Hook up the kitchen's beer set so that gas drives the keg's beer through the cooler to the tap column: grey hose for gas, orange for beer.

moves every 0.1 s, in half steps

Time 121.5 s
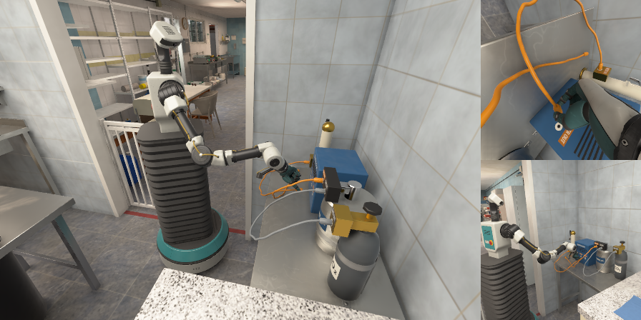C529 R567657457563566458522537590003t515534624i516560625m507544563r490543556l478542551e456616468

R501494491502502504500
R501492491502502504500
R501492491499502503500
R502492490499502503500t506532485
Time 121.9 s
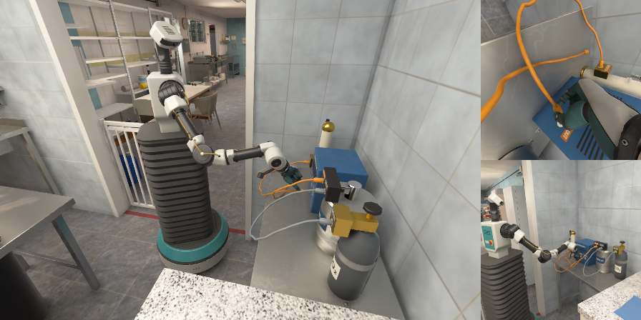C529 R568657454560567457522537590003t515534624i516560625m507544563r490543556l478542551e458615467

R502494490
R502494490501502502500
R504494494
R506496498
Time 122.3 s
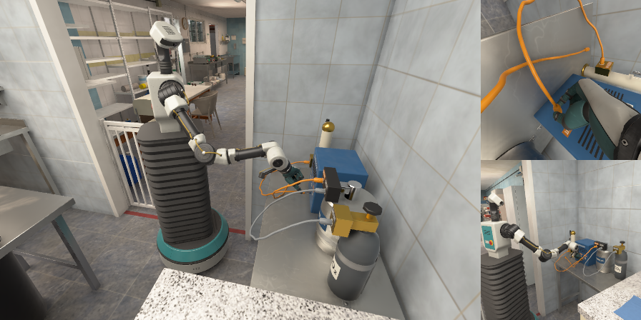C529 R569656452559568457523537590003t516534624i516560625m507544563r490543556l478542551e460614468

R509496501
R509494501
R508496499
R506496500
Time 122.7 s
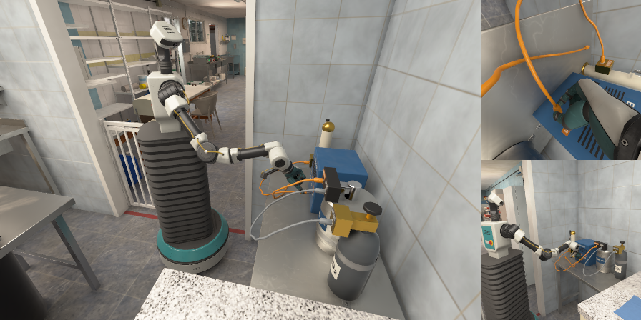C529 R571656452559568457523537590003t516534624i516560625m507544563r490543556l478542551e463613470

R504496500
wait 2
R496496502
hold
R498494501
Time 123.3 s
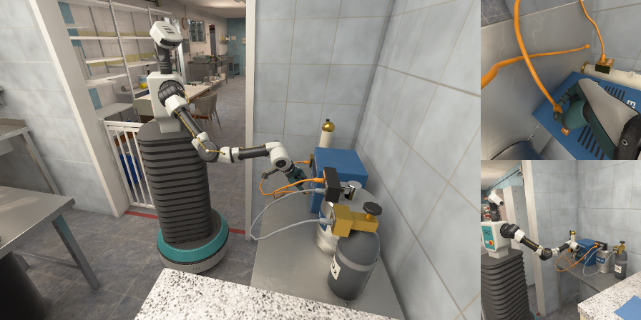C529 R572656451559568457523537590003t515534624i516560625m507544563r490543556l478542551e464612470

R504494500
R510492498
R513492499
R514492498500500500500t503532485
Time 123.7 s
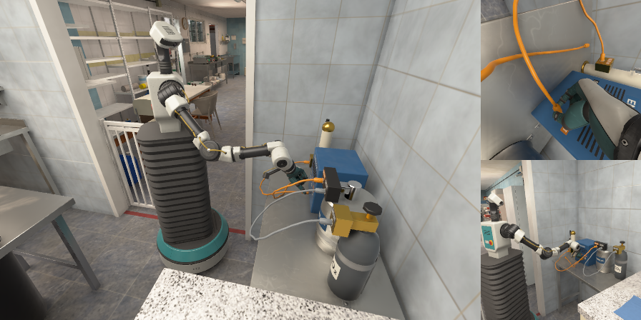C529 R573656451558569457523537590003t517534624i517560625m507544563r490543556l478542551e466611471

R516492496
R514494496
R512494497
R512492497
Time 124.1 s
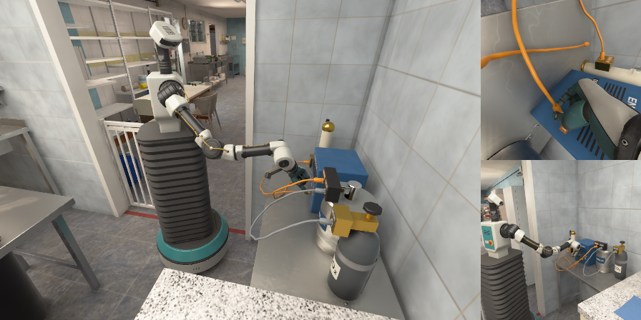C529 R575656451558569457522537590003t517534624i517560625m507544563r490543556l478542551e469610473

hold
hold
R506496498t501527489i504471487
R500498500t500512496i501487496
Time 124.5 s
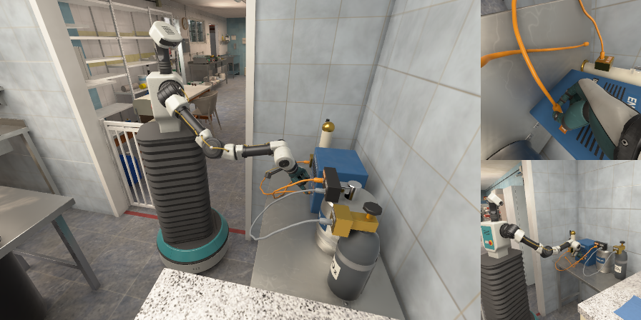C529 R575656451558569457522537590003t517534624i517560625m507544563r490543556l478542551e469610473

R498500501t500499500i500501500
R496500500t500497500i500503500
R487500501t500496500i500504500
R476504504
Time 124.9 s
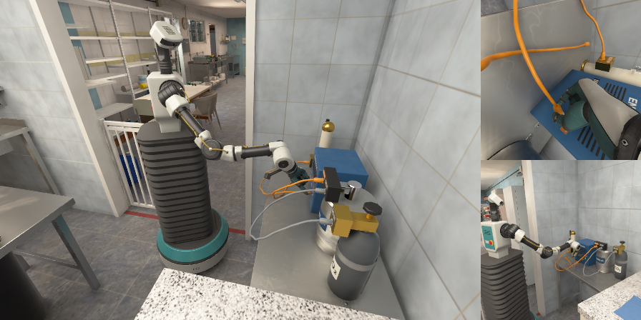C529 R574657451559569457523537590008t516531624i516564626m507544563r490543556l478542551e467611472

R472502505m500500501
R472500505t500499500m500499505r500500503l500499501
R482498503t499499500i499500500m499500506r500498506l501498505
Rm499500506r500496505l500498504
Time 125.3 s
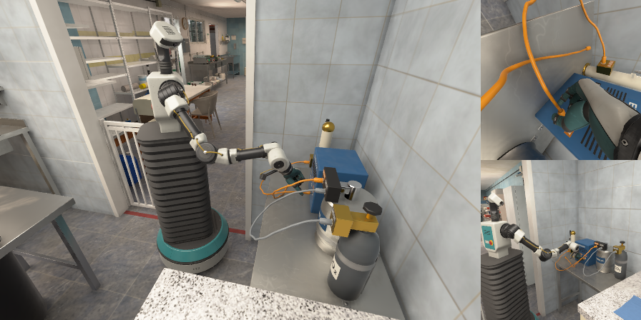C529 R570658451559569457523537590010t516529624i516565626m507544567r490543559l478541552e461613469

Rm500500506r500498505l501498506
Rm500499504r500499504
Rm500500502r500501503l501500504
Rt500504501i500494500m500500502r500500502l500500502
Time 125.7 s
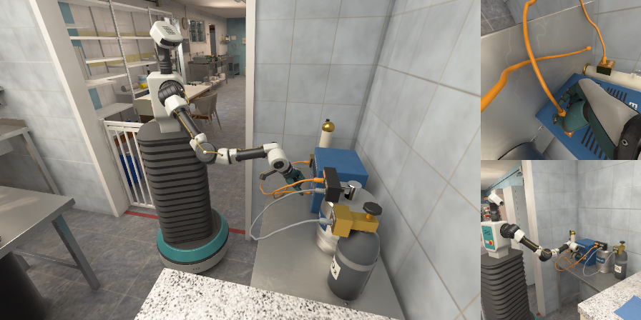C529 R570658451559569457523537590011t515529624i516565626m506543573r490540565l479539558e461613469

hold
Rt500505500i501493500
Rt500506500i501493500
Rt500506500i501494500
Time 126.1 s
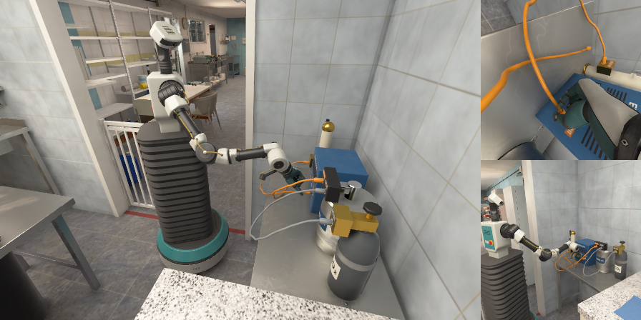C529 R570658451559569457523537590003t515533625i516558626m507543574r490540566l479539559e461613469

Rt500505500i501493499
Rt500506499i501493498
Rt500507499i501493498
Rt499505499i500497499
Rt501517494i503481493m500500498r500500499l500500499
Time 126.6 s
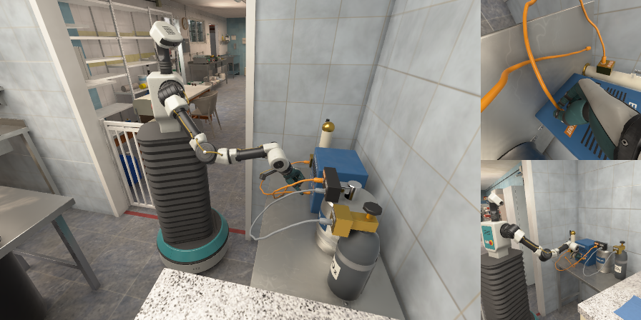C529 R570658451559569457523537590000t515538625i516556627m507543574r490540566l479539559e461613468

Rt503532485i506466483m500500497r500500497l501500497
R499498503t506541476i509457473m500500497
R501498502i508459473m500500497r500500497l501501497
R507496501m500500497r500500497l501501498
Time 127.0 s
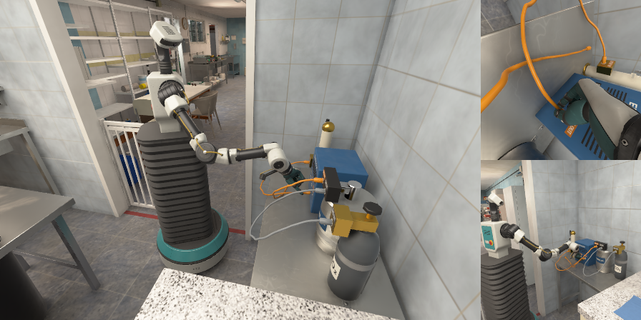C529 R570658451558569457523537590000t515540625i517552626m507543570r490540562l479539556e461613469

R513492501t506540476m500500497l500500498
R518490501m500500497r500500497l500500498
R523488499m500500497l500500498
R527486497m500500497r500501497l500501498
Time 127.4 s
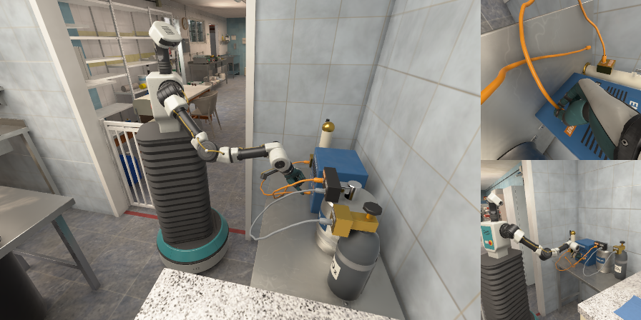C529 R571657451558569457523537590000t515540624i517551625m507543566r490540559l479540553e464612470

R532486498m500500497l500501498
R532490498t505539477i508461475
R530488498t504535482i507466480m500501498r499501499l500501499
R532486498t504533483i506468481
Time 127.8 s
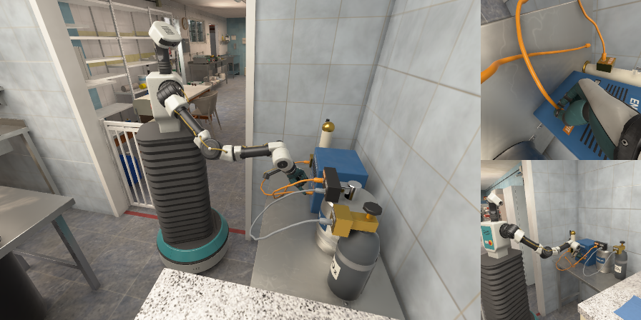C529 R573657450557570457522537590000t516539624i517551625m507544563r490541557l478541551e468610472

R533486497t504534482i506467480m500501500r500502499
Rt504535482i506466480
R525490498t504536481i506466479r500501500
R511496500t504537480i506465478
